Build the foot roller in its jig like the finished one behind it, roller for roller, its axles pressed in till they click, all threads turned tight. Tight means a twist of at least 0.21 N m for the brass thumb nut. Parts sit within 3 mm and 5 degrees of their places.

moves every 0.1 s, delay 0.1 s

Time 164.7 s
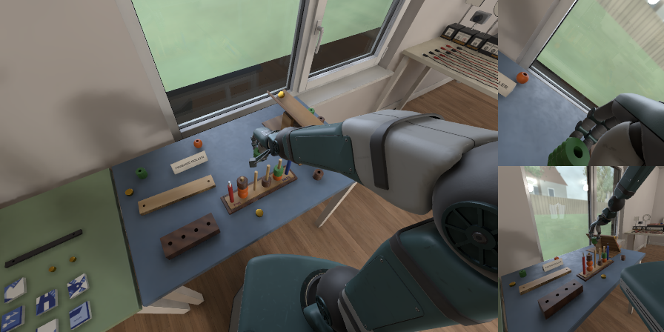C555 R509632357495599514472485595031t515523624i525570625m506568625e544528258

R514498499499503499500t502516497i498492498m499493498
R508499500t502512497i498494498m500494498
hold
Rt502513497
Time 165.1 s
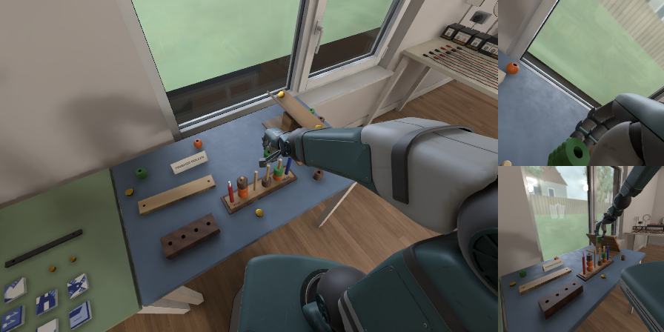C555 R516631355496599513476486596031t515523624i524570625m506568625e545528254

hold
hold
R501511501
R501522502
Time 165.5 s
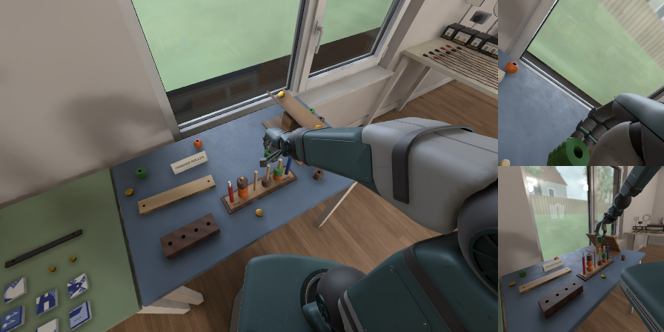C555 R516631356497599513476486596031t516522624i523570625m507567625e545528254

R501525502500501500500
R501520501
R501515499
R500512500
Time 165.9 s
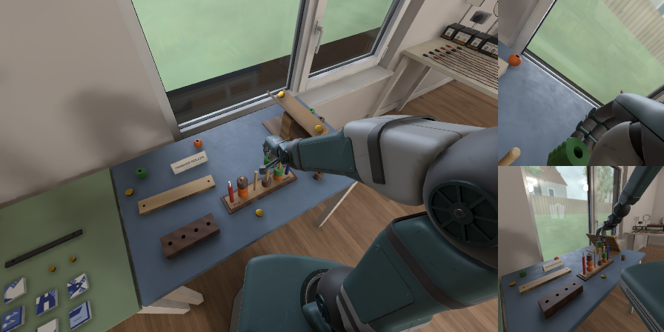C555 R517641356497599513477486596031t516522624i523570625m507567625e543529262

R500513500
R499516500
R499522500
R499527500500500500500t500513497i500494499
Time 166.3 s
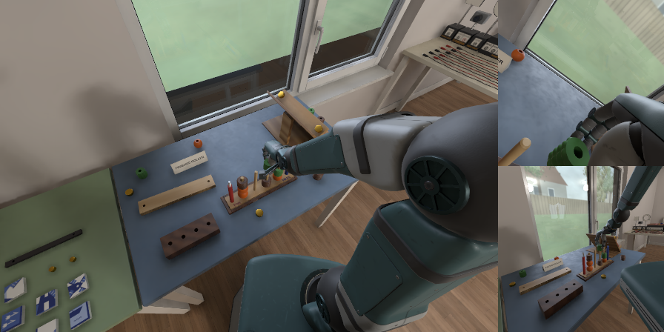C555 R517647356497599513477486596031t516522624i523570625m507567625e542530268

R500533500
R500535500
R500529500
R500519500
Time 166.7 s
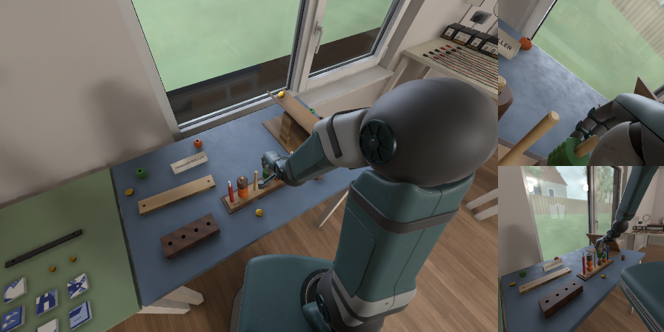C555 R516661356497599513477486596031t515522624i524570625m507568625e539534281

R500509500
hold
hold
hold
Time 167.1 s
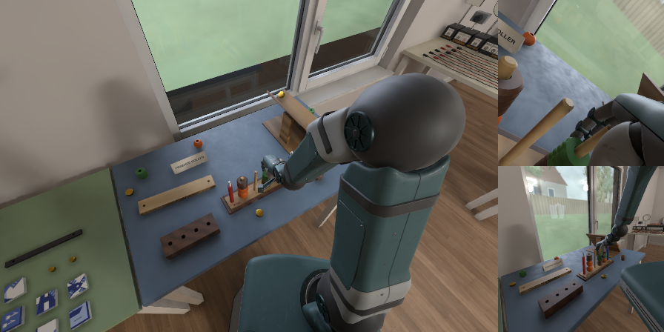C555 R516664356496599513477486596031t515522624i524570625m507568625e537536287

R500499500t500507499i500497499m500497499
R500496500t499500500i500499500m500499500
R500487500t500498500i500502500m500502500
R500476500t500496500i500505500m500504500
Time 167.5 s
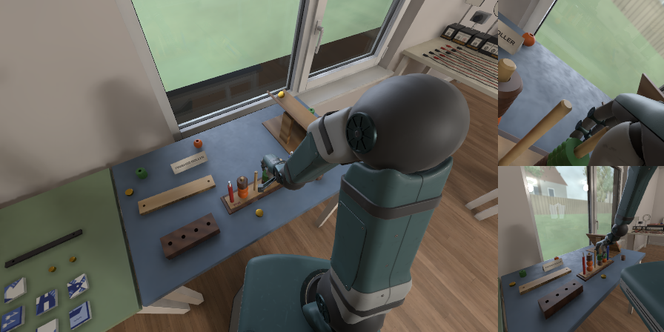C555 R516663356496599513477486596033t515521624i525570625m507568625e537536286

R500465500t501491500i500511500m500513500
R500458500i500508500
R499463500t500496500i499505500m500508500
R496472500500499500500
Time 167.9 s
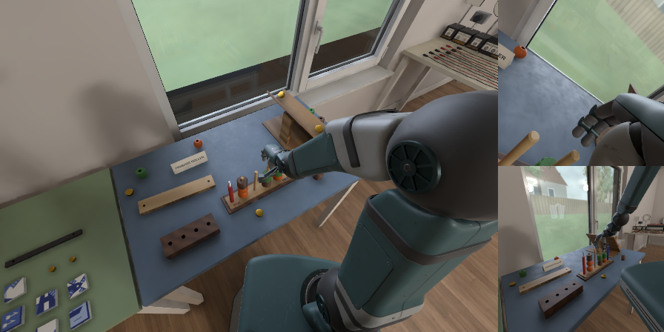C555 R516648356496599514477486596052t515513624i525579625m507580625e541531272

R484481502499496500500
R470486503499492499500
R457492504499489499500
R448497505499488500500
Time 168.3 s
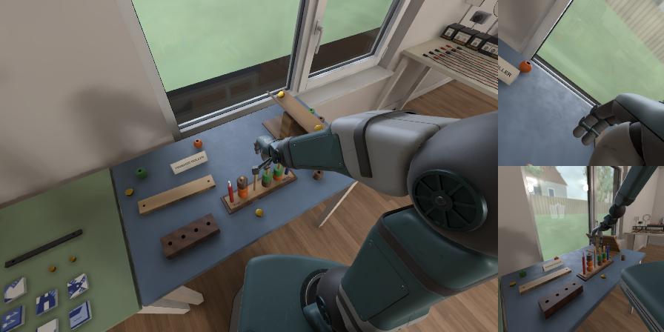C555 R508640357496599512469487594052t515513624i524580625m507581625e542529265

R443501506498488500500
R441503505498488500500
R440505505498489500500
R441507504499489500500
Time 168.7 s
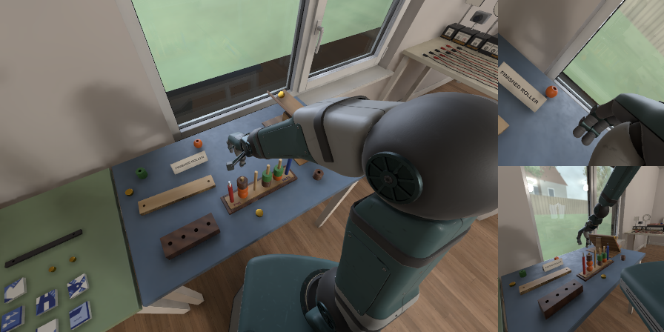C555 R485641360496599509453490588052t515513624i524580625m507581625e536531272

R441508504499490500500
R441509504499491500500
R441510505499491500500
R441511504499491500500
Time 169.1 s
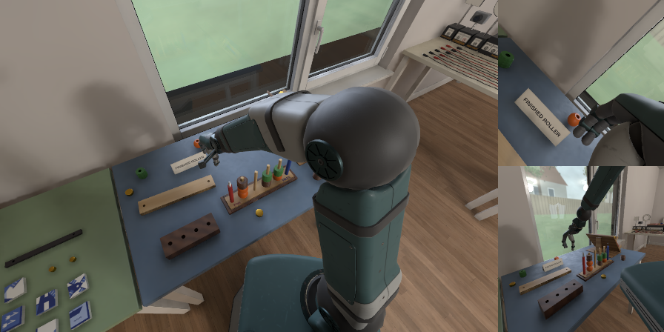C555 R461644362496600506441492580052t515513624i524580625m507581625e525536282

R442511504499492500500
R442511504499493500500
R443512505499493499500
R443513505499493499500
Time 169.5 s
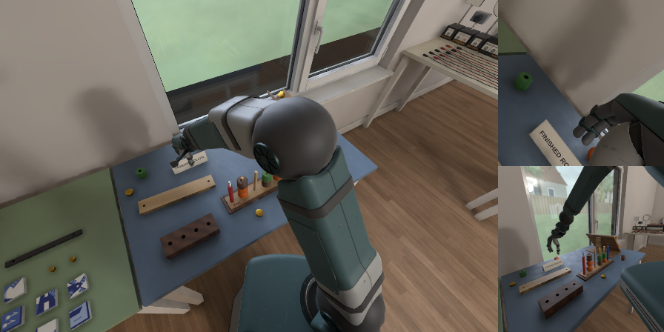C555 R440648364496600504433494574052t515513624i524580625m507581625e512545290

R443514504499494500500
R443515504499495500500
R444516505499495500500
R445517505500495500500
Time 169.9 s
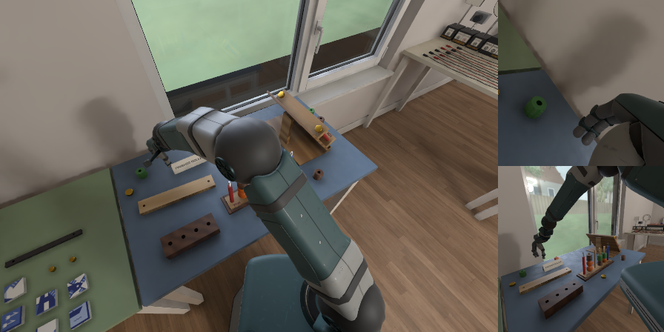C555 R414654366498600501426498567052t515513624i524580625m507581625e498558296

R445518505500495500500
R447519505499495499500
R455520504
R465520503500497500500
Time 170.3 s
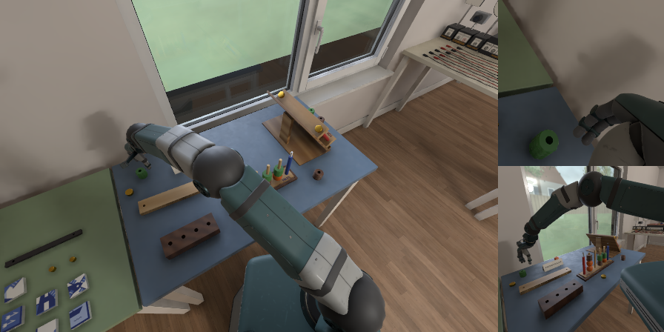C555 R392662368500600500421501561052t515513624i524580625m507581625e485579301

R480518502
R492517501
R498512500
R499507500
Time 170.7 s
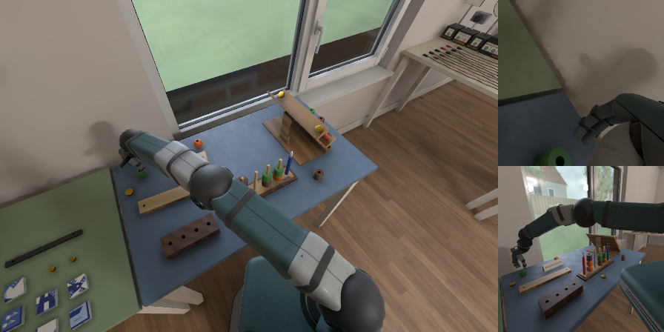C555 R384669368500600500420501560052t515513624i524580625m507581625e479596302

R499503500
R500501500
hold
hold
R500508500
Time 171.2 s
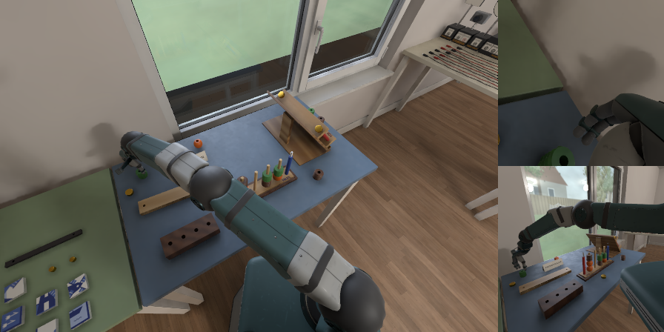C555 R384670368500600500420500560052t515513624i524580625m507581625e479597303

R500515500
R500517500
R501514500
R501509499
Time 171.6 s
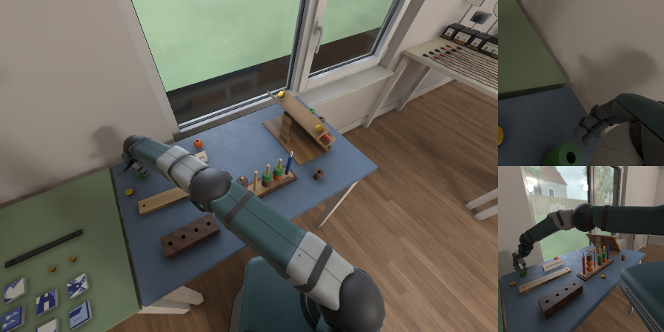C555 R384675368500600500420500560052t515513624i524580625m507581625e478600303

hold
hold
hold
Rt500506500i500495500m500495500
hold
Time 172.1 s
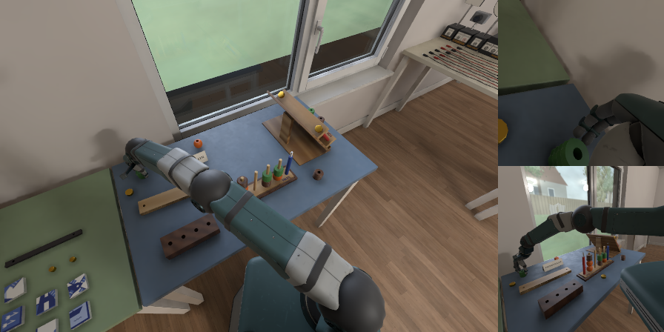C555 R384677368500600500420500560052t515513624i524580625m507581625e478601303

Rm500495500
Rt500504500i500496500m500495500
Rt500504500i500496500m500495500
Ri500496500m500495500
